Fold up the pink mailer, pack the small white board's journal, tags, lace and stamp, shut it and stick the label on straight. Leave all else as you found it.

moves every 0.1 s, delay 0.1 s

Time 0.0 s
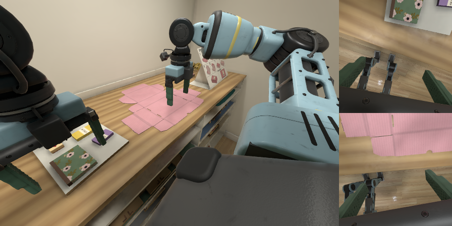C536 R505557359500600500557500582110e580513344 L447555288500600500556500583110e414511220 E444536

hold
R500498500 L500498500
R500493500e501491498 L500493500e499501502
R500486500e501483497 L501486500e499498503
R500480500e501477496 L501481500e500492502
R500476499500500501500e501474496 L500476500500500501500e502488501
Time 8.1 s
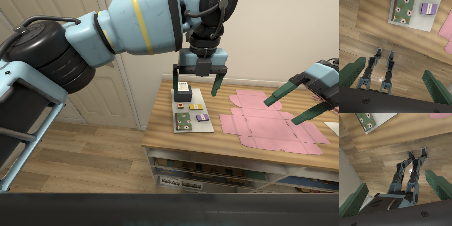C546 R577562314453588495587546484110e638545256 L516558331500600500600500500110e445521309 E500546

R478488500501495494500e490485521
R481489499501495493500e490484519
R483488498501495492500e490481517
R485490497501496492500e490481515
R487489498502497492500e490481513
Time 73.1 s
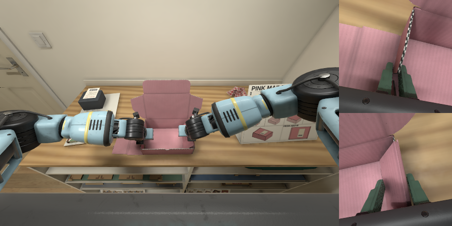C546 R520631346498587550600501502043e584541309 L463639343500591542600500502018e394564301 E500546

L500490498505500500500
L500494498
L500499499
hold
L500501500500500500492
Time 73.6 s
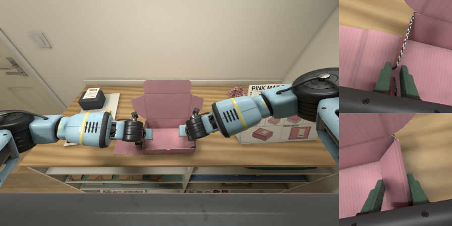C546 R521632346499587550600500502043e584541309 L463636342500588547600499502018e392564300 E500546

hold
L500501500500500500494
L500501500500500500496
L500501500500500500497
hold
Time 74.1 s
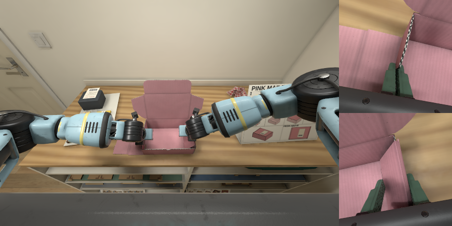C546 R521632346499587550600500501043e584541309 L463636342500588547600500502004e392564300 E500546

hold
L500501500500501500497
R500501500500500500500
hold
L499501500
R500500500e498496501
R498492499497500500500
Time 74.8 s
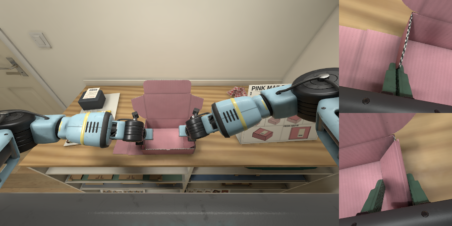C546 R520632346499587550600500502042e584541309 L463636342499588547600500501003e392564300 E500546

R497484497495500499500 L499502500
R497486498496500499500 L499504500499500500500
R498495499498500500500 L499508501498499501500
L499511501497499501500
R499501500 L499513502497500501500e505502502
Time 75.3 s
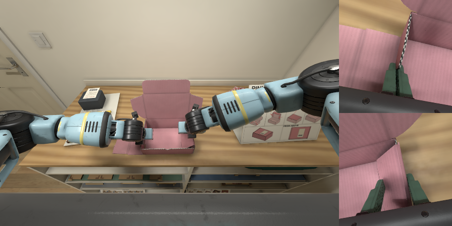C545 R520627345499589545600500501042e584537309 L463636343500589546600499501003e392564300 E500546

L499517502498500501500e505503502
R499501501 L498519502
R499507503502500500500 L499517501
R500511504504500500500
R502513503503500500500
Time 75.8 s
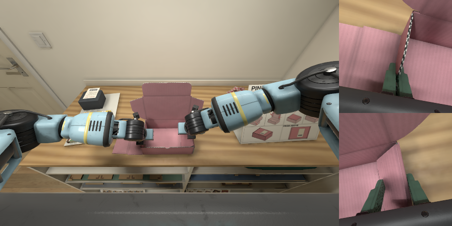C545 R519629345499588547600500501043e583538309 L463639343500590544600500501003e393564301 E500546

R503511503502500500500
R503506503
R502502502501500500500
hold
hold
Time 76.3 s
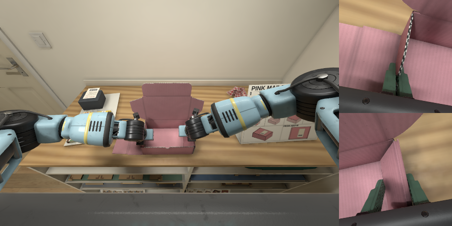C545 R520632346499587550600500501042e584542309 L463639343500590544600500501003e394564301 E500546

R503503502502500500500
R507505503503500500488
R508505502
R507502502501500500500
hold
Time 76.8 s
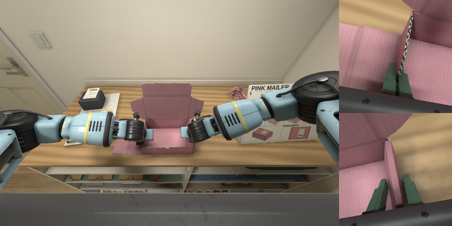C545 R523634346499585553600500501031e585543309 L463639343500590544600500501003e394564301 E500546

R502500501
hold
R500500501500500499470
hold
hold
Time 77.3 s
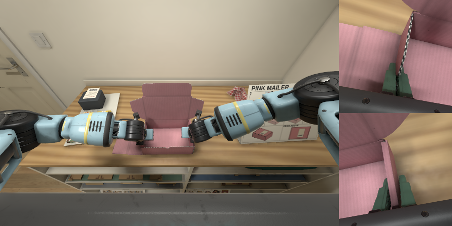C545 R524634347499585553600500501010e586543308 L463639343500590544600500501003e394564301 E500546

hold
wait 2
R500504501 L499500500500500500519
R500507501 L498489500499500500500
L498471501492500500500
L497458501485500500479
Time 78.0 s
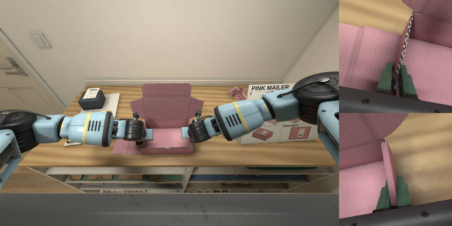C546 R523634346499585553600500501009e586543308 L463637343500590543600500501021e393563300 E500546

L493458501483501500500
L486466499482501500500e493475499
L471482496483501500500e484483492
L458498494485500500500e476494485
L451510493487500500500e473502481
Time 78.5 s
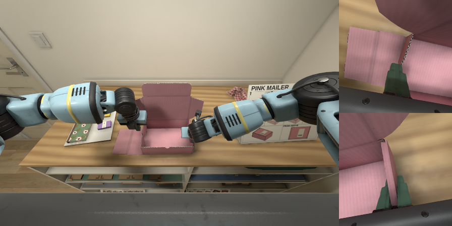C545 R523634347499585553600500501009e586544308 L456619342500599516600500500000e388551300 E500546

L451514493489500500500e475503480
L454520493493500500500
L457527494
L460531494
L464531494
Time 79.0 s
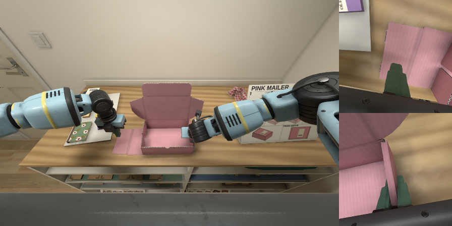C545 R523634347499585553600500501009e586544308 L430628338501600500600499500000e375554289 E500546

L479526497
L493521500
L500515501
L500510500
hold
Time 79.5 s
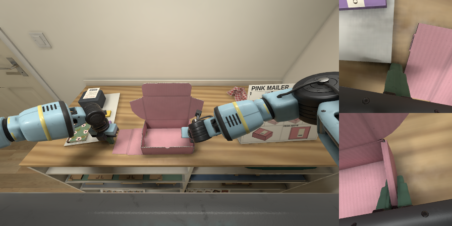C546 R523634347499585553600500501009e586544308 L420641336500600500600500500000e371559284 E500546

hold
L502502500
L503500500
L507500500e503497504
L510499501
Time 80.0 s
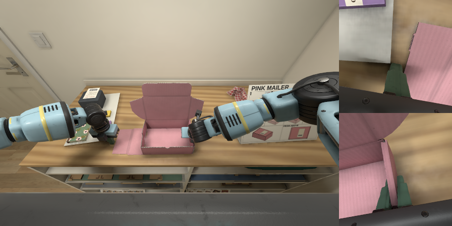C545 R524634347499585553600500501009e586544308 L421641336500600500600500500000e371559284 E500546

L507498501500499498500
L503496501500500495500
L504491501500500489500
L505486501500500484500
L508482500500500481500
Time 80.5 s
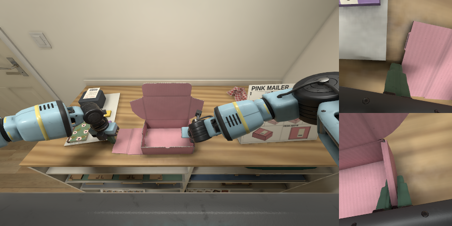C545 R524634347499585553600500501009e586544308 L423639336508600500600492501000e370558283 E500546

L512480500500500480500
L518480501500501480500
R500507500 L522482501500501481500
L525486500500500483500
L527494498500500485500
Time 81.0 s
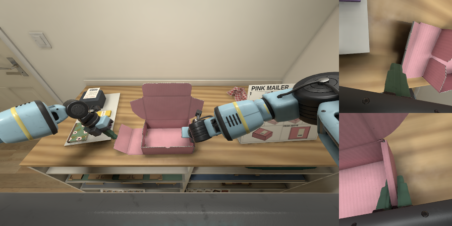C545 R524634347499585553600500501009e587544308 L429628336541591500591459500000e365558276 E500546

L525511496500500489500e502509501
L521528493499500493500e505513504
L515530494500500496500e506514504
L512528494
L511519496
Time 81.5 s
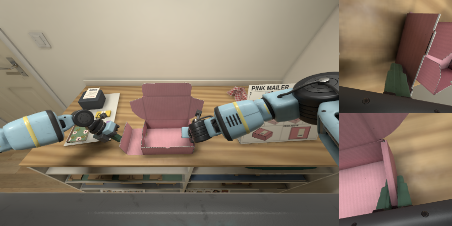C546 R524634347499585553600500501009e586544308 L439636334556583501583444501000e366563276 E500546

L511509499
L511499499
L511492499
R500507500 L511484501
L511481502
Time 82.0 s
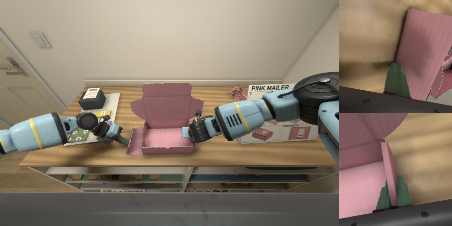C546 R524634347499585553600500502009e587544308 L443636333556583501583444501000e367564277 E500546

L511482503
L511485505500501499522
L511489506500500496500
L512492507500500492540
L514495508500500489531
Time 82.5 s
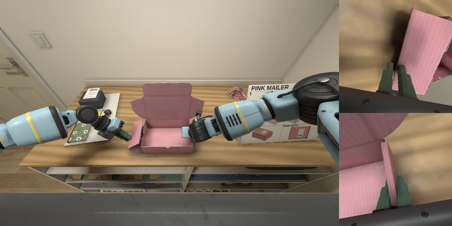C545 R524634347500585553600500500009e586544308 L447628335559581500581441501019e367562279 E500546

L518498509500500488529
L521499511500499490500
L523498511500499493500e510506511
L525495509
L525492508
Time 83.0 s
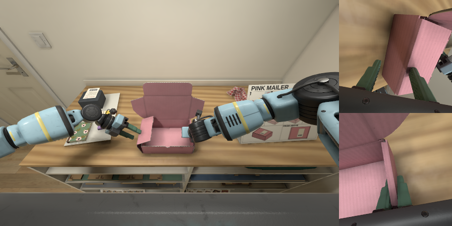C545 R524634347500585553600500500009e586544309 L456625338572569500569428500056e370566281 E500546

L522492505
L517495502501500501497
L511500501500500508500
L505503501500500515495
L502503501500500518500
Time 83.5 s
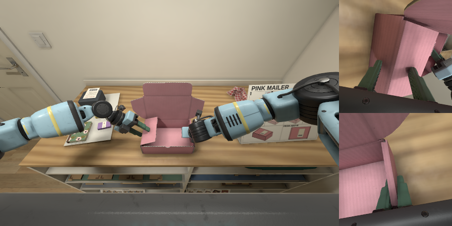C545 R524634347500584554600500500009e587544308 L466622339566575500575434500048e376564287 E500546

L500504501500500519497e514480518
L500504502502499519500e515480518
L499503502504499518500e515483515
L499502502505499515500
L500502503504500511500
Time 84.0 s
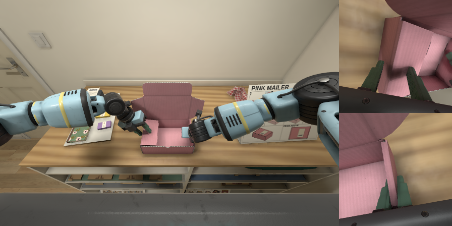C546 R524634347500584554600500500009e586544308 L466623340538592504593462499045e383555296 E500546

L500504502504500509500
L500503503504499509500
L501503502504499509500
L501503503505499508500
L500504503506499508500
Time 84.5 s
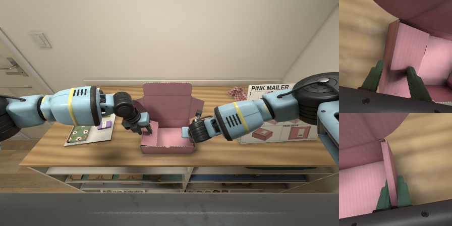C545 R524634347500584554600500500009e586544308 L467624341521597513598479498045e388551300 E500546

L500504503506499508500
L500506503506499507500
L500508504507498507500
L500508504507498506500
L499509504508498506500
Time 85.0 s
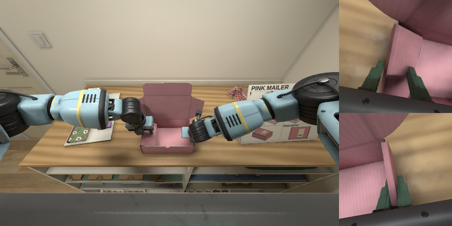C545 R524634347500584554600500500009e586544308 L467626342508596525600492499045e393550303 E500546

L499512505512498506500e509503505
L499516506515499505500
L496516507516499503500
L493514506515499501488
L491510503510500500500
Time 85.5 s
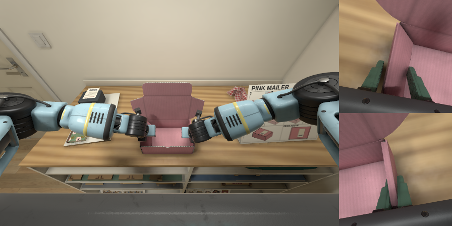C546 R524634347500584554600500500009e586544308 L466633344500588548600500501045e397554305 E500546

L489506502
hold
hold
L496502501499499501466
hold
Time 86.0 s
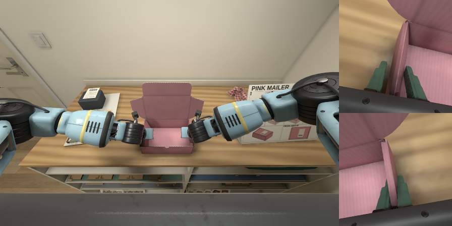C546 R523634347500584554600500501009e586544308 L464635345501585553600499500028e395557303 E500546

hold
hold
L500500501500500501500
hold
hold
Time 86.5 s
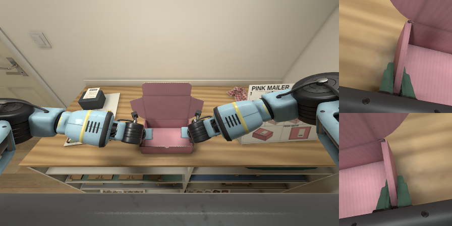C546 R523634347500584554600500501009e586544308 L463635345500585553600500500009e394556303 E500546

hold
hold
hold
hold
R501508500499499500507 L500505501500500499507
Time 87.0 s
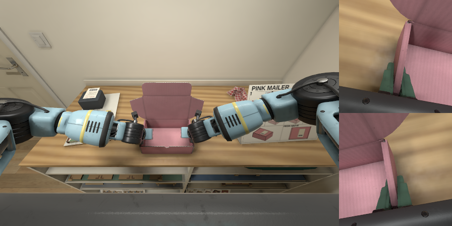C546 R523634347500584554600500501009e586544308 L463635345499585553600500500009e395556303 E500546

R500509501499500500500 L500509501
R500513501499500500507 L500513500500500500507
R500516501 L500517500e505507501
R500516500e501514500 L501518500499500500507
R500518500e502518499 L501519500
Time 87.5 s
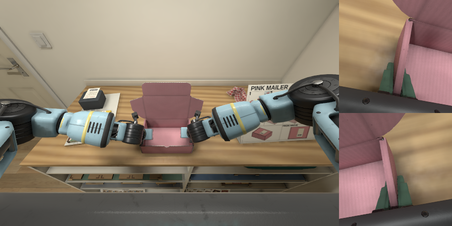C545 R523636348500584554600500500009e585545309 L463637346500585553600500500009e395557304 E500546

R500517501e501516500
R500515502501499500520 L500515501502500500520
hold
hold
L499513502503500501500
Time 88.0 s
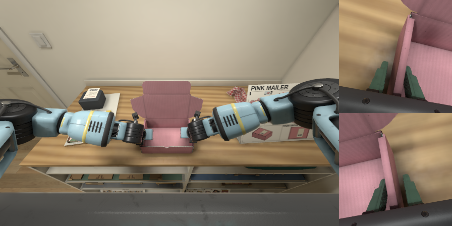C545 R523637347499587550600501500030e586547309 L463638345501586551600499500030e395557304 E500546

R502512503504500498514 L499513502503499502514
R505512503504502495500 L496513502504497506500
R508512503504505491500 L492512502504495509500
R510511502504507489500 L491512502504493511500
R509509502503506490500 L491510502504493510500
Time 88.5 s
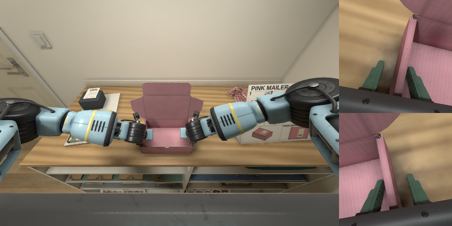C545 R524637347508586551600493497044e584547310 L461638345492586550600506504044e397557305 E500546

R504499502503502496500 L496500502503497504500
R499486503502499502500e505489498 L501487502502501498500e495491499
R496468501496498505500e511474495 L504468501496502496500e490476498
R496455496488498505497 L504456497489502496540e490468496
R498458494485496504500 L499459495485502496540e488471494
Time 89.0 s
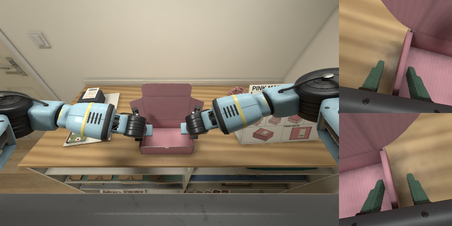C546 R525626346508588546600493496044e585541308 L461628344491589546600507505044e397552304 E500546

R499465496486493504500 L490467497485501496540e484477491
R503479501493489504497 L472484501488500497540e475488486
R507489507499484504500 L455497504492498498538e468496480
R509496507502482504500 L447505504493497499500e467501476
R510493508503482504500 L446505505494498499500e469501475
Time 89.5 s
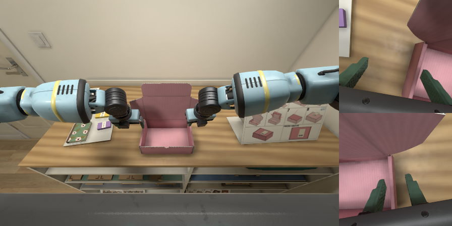C546 R526613346496594533599500514038e595531303 L450616344497596527600503503101e385542298 E500546

R510495508503482504500 L446506505494498499500e472501475
R510498508503482504500 L446508504494497499500e476503477
R510495508503482504500 L447504506495497499500e480501478
R511496507503482503500 L446506505494498499500e483502481
R510496507503482503500 L447505504494498499500
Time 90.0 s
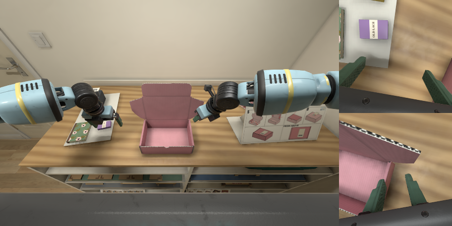C546 R532609351475591534586505550038e607531297 L418618348498599516600500508110e370543285 E500546

R510496507503482504500 L446506504494497500500
R510494507503481504500 L446504506495497500500
R510496507503481504500 L446505505494498499500
R510496507503482504500 L447505505494498499500e499501498
R510495506503482503500 L449507505495498500500
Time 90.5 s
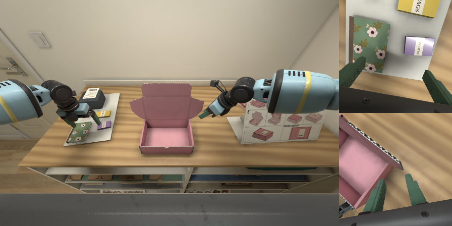C546 R537605355457586528564506577038e615535291 L388620350500600505599500512110e364545277 E500546

R510495506503481503500 L462518504497498500500
R511496506503481504500 L476531501497499500500
R511495506503482504500 L490523501
R511494506503482504500
R511495505503481504500
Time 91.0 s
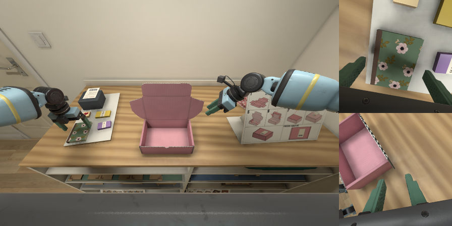C546 R543602358444581516533505594038e618542288 L373630351500600500599500514110e366549279 E500546

R510495505503481504500
R510495506503482504500
R510495505503483503500
R506497503502489502500e494501505
R502500501
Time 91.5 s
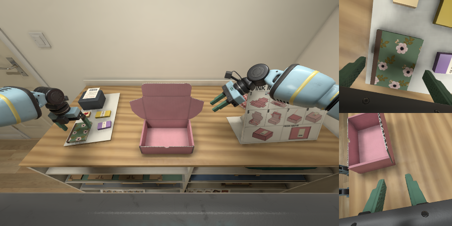C546 R548598361436577501503501600038e615548291 L373630351500600500599500514110e366549279 E500546

hold
hold
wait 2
R500501499
L500500499
hold
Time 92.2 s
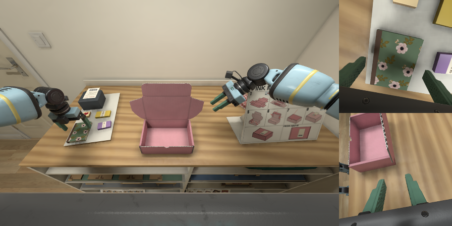C546 R549598361436576500500500600038e615547291 L373630352500600500599500514110e366549279 E500546

hold
hold
L499508499500499500500
L499515499
R500501500 L499518499500499500500
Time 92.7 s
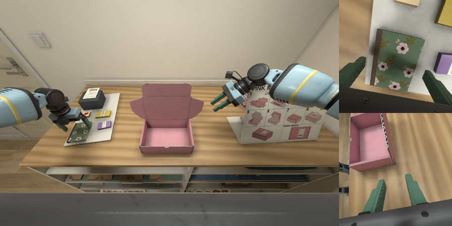C546 R549598361436576500500500600038e615547291 L373632351500600500599500515110e366550279 E500546

L499516499
L500510499
hold
hold
L500500500500500500494
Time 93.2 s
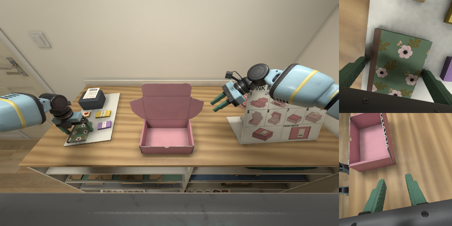C546 R549599361436576500500500600038e615547291 L373637351500600500599500516110e367553280 E500546

hold
L500501500500500500494
hold
L500500500500500500494
hold
